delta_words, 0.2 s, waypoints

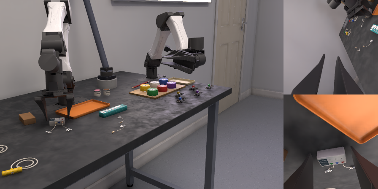R -300 346 930, 5 94 -33, 98 2 20, 69. L 85 183 1116, -70 -4 -71, -16 98 10, 22. Camera 1165, 0 28 96, 100 2 0

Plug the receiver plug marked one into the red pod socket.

R left 3 up 20 tipnear 2 tipright 1 close 1 L right 0 tipaway 0
